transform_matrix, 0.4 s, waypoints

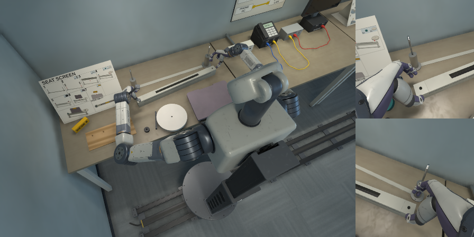R 694 -295 884, -4 44 -90, 100 10 0, 60, tips 15 9 124, 24 84 125, 7 84 125, -10 40 66, -21 40 60. L 637 305 883, 4 -44 -90, -100 -9 0, 60, tips 15 -9 124, 24 -85 126, 6 -84 126, -10 -40 66, -21 -39 60. Base. Camera -175 379 1962, 45 -20 -87, -40 -92 1
right matrix: -0.084 0.995 -0.044 0.694 0.892 0.095 0.442 -0.295 0.444 -0.002 -0.896 0.884; gripper: 0.060; thumb: 0.015 0.009 0.124; index: 0.024 0.084 0.125; middle: 0.007 0.084 0.125; ring: -0.010 0.040 0.066; little: -0.021 0.040 0.060
left matrix: 0.081 -0.996 0.039 0.637 -0.893 -0.090 -0.441 0.305 0.443 0.001 -0.897 0.883; gripper: 0.060; thumb: 0.015 -0.009 0.124; index: 0.024 -0.085 0.126; middle: 0.006 -0.084 0.126; ring: -0.010 -0.040 0.066; little: -0.021 -0.039 0.060
base: 0.000 0.000 0.000

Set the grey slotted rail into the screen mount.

right matrix: -0.083 0.996 -0.043 0.691 0.892 0.094 0.442 -0.277 0.444 -0.001 -0.896 0.823; index: 0.024 0.085 0.125; little: -0.022 0.040 0.059
left matrix: 0.082 -0.996 0.039 0.638 -0.893 -0.091 -0.441 0.286 0.443 0.001 -0.897 0.823; little: -0.022 -0.039 0.059
